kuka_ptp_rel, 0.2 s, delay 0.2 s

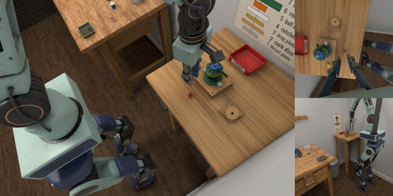R joints 2 24 -11 115 6 41 51, 455 -85 953, 0 0 -100, -93 -37 0, 26. Torso joints 382. Base. Camera 243 -357 1479, 8 48 -87, 85 -50 -19

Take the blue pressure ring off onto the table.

PTP_REL {A1 1.55, A2 4.03, A3 2.21, A4 -8.56, A5 -0.72, A6 4.37, A7 1.52}
GRIP(39.2)
